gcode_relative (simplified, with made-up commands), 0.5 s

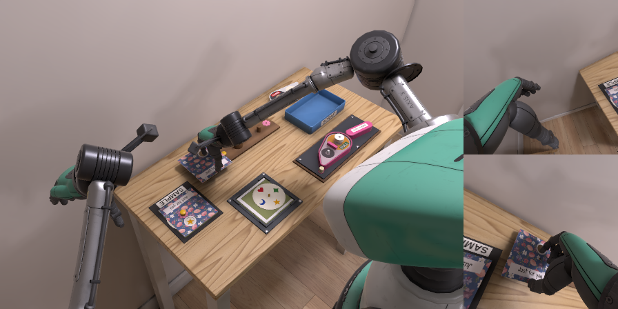R 611 -233 849, 1 -1 -100, 93 -38 1, 39, tips 15 10 124, 15 84 125, 6 43 75, -10 40 66, -22 39 60. L 584 133 1064, 0 0 -100, -100 0 0, 96, tips 15 12 123, 21 -106 124, 4 -106 125, -13 -107 122, -28 -104 102. Base. Camera 113 349 1682, 40 -55 -73, -81 -58 -1

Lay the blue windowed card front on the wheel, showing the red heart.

T1 G91 G1 X-0.4 Y0.4 Z-4.5 A0.0 B0.0 C0.0 S32.0
T1 M100 (thumb) 0.0 4.4 0.0
T1 M100 (index) 0.0 -4.9 0.0
